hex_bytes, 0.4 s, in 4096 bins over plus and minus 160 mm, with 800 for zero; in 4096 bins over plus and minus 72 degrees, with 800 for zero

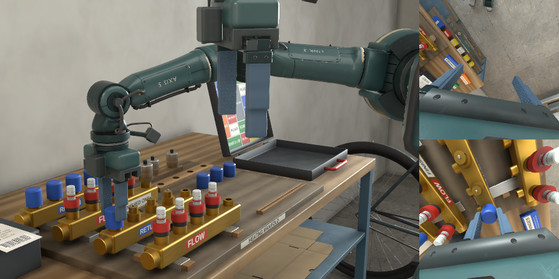R -177 376 992, 0 100 0, 72 0 -69, 33. L 33 119 607, 0 100 0, 20 0 -98, 110. Base. Camera 480, 0 24 97, 100 0 0

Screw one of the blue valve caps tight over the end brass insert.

8007FF7F47FF8017C9914800800800800800800000800800800
